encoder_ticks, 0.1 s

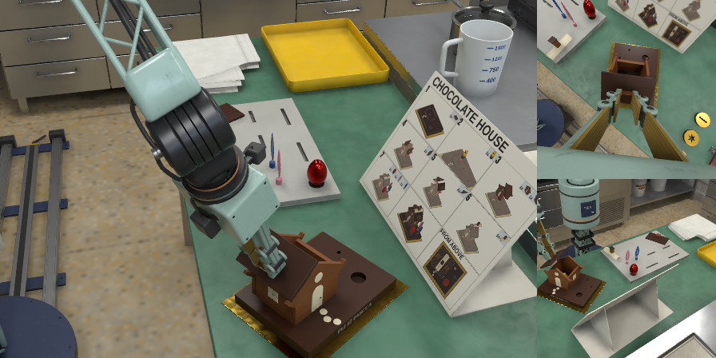R joints 47 41 100 37 41 -108, 680 -505 163, 33 22 -92, 53 -85 -2, 25. Torso joints 149. Camera 512 -1253 909, 18 78 -61, 97 -23 0
2583,2519,3187,2464,2512,824,25,149

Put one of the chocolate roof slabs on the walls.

2579,2521,3198,2477,2489,813,19,149
